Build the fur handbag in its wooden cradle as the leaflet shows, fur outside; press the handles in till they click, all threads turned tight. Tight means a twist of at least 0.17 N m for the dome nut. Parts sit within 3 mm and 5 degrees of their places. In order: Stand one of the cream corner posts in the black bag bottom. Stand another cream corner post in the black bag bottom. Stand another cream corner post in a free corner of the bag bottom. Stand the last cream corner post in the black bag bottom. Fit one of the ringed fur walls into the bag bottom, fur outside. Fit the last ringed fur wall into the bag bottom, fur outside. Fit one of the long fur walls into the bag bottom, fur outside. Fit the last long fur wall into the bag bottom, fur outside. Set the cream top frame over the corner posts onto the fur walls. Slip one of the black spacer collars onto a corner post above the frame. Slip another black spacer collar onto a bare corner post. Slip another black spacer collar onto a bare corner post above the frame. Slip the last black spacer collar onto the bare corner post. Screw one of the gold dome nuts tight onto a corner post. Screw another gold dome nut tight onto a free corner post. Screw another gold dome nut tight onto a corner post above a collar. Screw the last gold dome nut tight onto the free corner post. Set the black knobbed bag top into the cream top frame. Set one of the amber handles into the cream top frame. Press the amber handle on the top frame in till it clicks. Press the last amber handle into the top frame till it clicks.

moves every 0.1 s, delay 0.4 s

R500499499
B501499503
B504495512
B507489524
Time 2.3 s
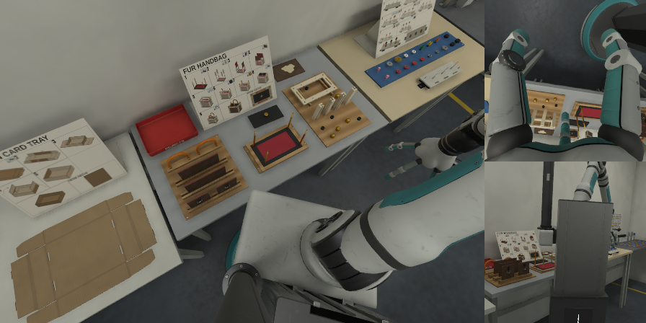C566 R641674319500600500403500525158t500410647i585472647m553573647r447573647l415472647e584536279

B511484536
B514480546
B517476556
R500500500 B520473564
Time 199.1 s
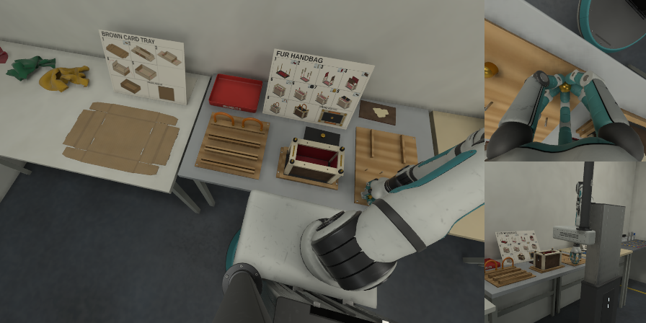C566 R633730307500600500422500563015t500486646i513495646m509512646r490513647l485496646e614568295

R490475504500490500500
R481469508500481500500
R473463511500473500500i476511483m484480483r517478482l527505482
R467459513500467500500
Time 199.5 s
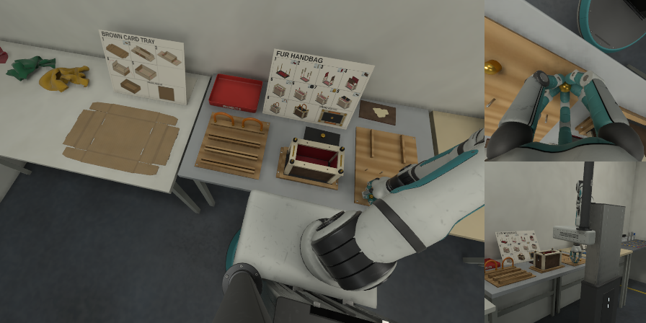C566 R633727307500600500421500561015t500486647i514495646m509512646r490513647l485496646e613566294

R465458514500464500500
R464459515500463500500
R463460515500462501500
R463460515500462501500
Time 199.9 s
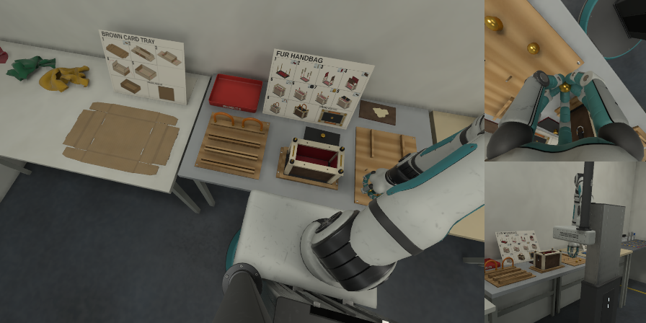C566 R624713311500600500405500533015t500486647i514495646m509513646r490513647l485496646e602555293

R464462515500463501500
R469469513500467501500r519479481
R475477511500472501500
R482487507500481501500
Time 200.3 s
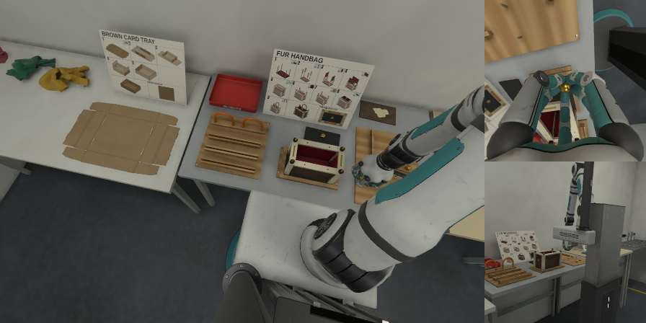C566 R608695319500600500403500476015t500486647i514495646m509513646r489513647l485496646e584540290

R490495504500489501500
R496498502500495501500
hold
hold
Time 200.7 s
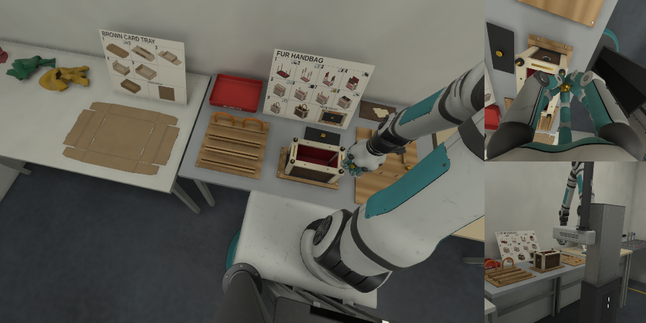C566 R596683325500600500424500435015t500486647i514495646m509513646r490513647l485496646e569532283

R501500499
R501501499501500500500
R501506499t499519488m485479482
R501512499
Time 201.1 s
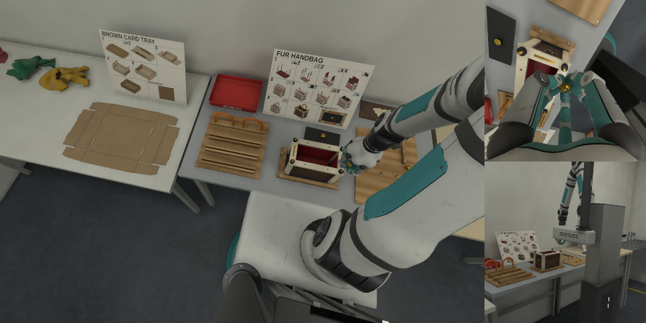C566 R594682325500600500429499430015t500486647i514495646m509513646r490514647l485496646e567531282

R501518500
R501521500
R501517499
R501510499
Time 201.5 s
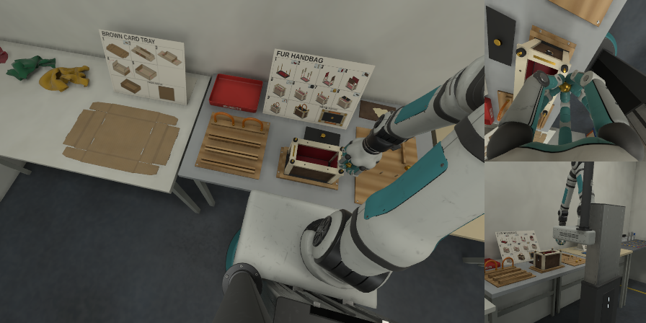C566 R594684325500600500429500430015t500486647i514495646m509513646r490514646l485496646e568532284

R500507499
R500506499
R500506499
R500505499
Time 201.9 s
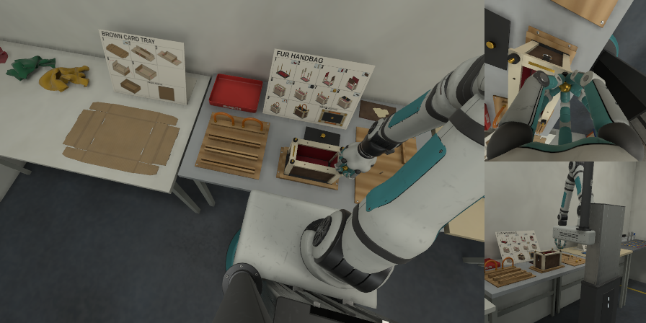C566 R594692325500600500429500430015t500486647i514495646m509512646r490514646l485496646e572536290

R500503499
hold
hold
R500501499500521500500
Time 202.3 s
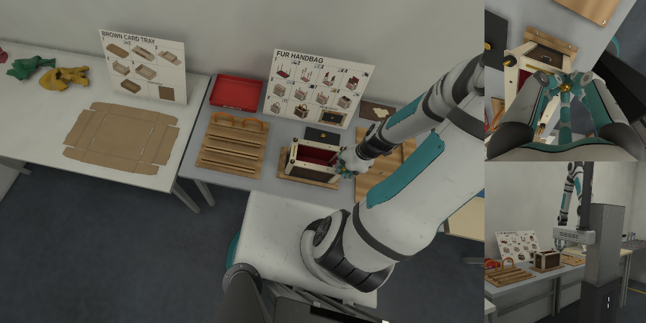C566 R594695326500600500429500430015t500486646i514495646m509513646r490514646l485496646e574538293

R500501498500543500500
R500501498500550500500t499519489i476512483l527504482
R500501498500550500500
R500501499500550500500
